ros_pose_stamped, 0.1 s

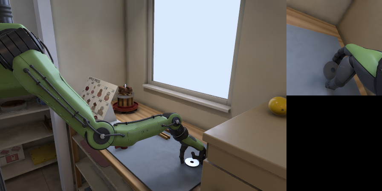R 615 -385 25, 0 0 -100, 81 -58 0, 68, tips 15 5 124, 23 88 126, 6 88 125, -10 40 66. Camera 27 -826 529, 57 77 -28, 80 -60 0
pose: {position: {x: 0.6155, y: -0.3853, z: 0.0247}, orientation: {x: -0.889, y: -0.458, z: -0.001, w: 0.002}}
gripper: {position: 0.0680}
thumb: {thumb_x: 0.0148, thumb_y: 0.0052, thumb_z: 0.1243}
index: {index_x: 0.0234, index_y: 0.0880, index_z: 0.1256}
middle: {middle_x: 0.0064, middle_y: 0.0885, middle_z: 0.1251}
ring: {ring_x: -0.0098, ring_y: 0.0405, ring_z: 0.0658}

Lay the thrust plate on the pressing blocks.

pose: {position: {x: 0.6153, y: -0.3855, z: 0.0241}, orientation: {x: -0.889, y: -0.458, z: -0.001, w: 0.002}}
gripper: {position: 0.0601}
thumb: {thumb_x: 0.0148, thumb_y: 0.0102, thumb_z: 0.1243}
index: {index_x: 0.0234, index_y: 0.0845, index_z: 0.1256}
middle: {middle_x: 0.0063, middle_y: 0.0840, middle_z: 0.1251}
ring: {ring_x: -0.0098, ring_y: 0.0405, ring_z: 0.0659}
